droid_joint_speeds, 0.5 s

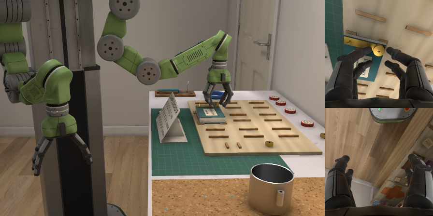R joints -10 -31 63 81 118 150 38, 404 -140 30, 0 0 -100, 0 100 0, 126, tips 18 -74 147, 18 74 147, -18 74 147, -18 -74 147. L joints 68 -20 63 75 108 162 -64, 221 542 61, 0 0 -100, 23 97 0, 31, tips 18 24 147, 18 -23 146, -18 -22 146, -18 22 146. Torso joints 674. Base. Camera 1339 -315 490, -84 45 -31, 47 88 0

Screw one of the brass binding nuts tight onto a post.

[0.00, 0.00, 0.00, 0.00, 0.00, 0.00, 0.00, 0.00, 0.000, 0.000, 0.000, 0.000, 0.000, 0.000, 0.000, 0.000, 0.000, 0.000, 0.000, 0.000, 0.07, 0.17, -0.14, -0.01, -0.08, 0.10, 2.00, 0.75, 0.000, 0.000, 0.000, 0.000, 0.000, 0.000, 0.000, 0.000, 0.000, 0.000, 0.000, 0.000, 0.000, 0.000, 0.000, 0.000]
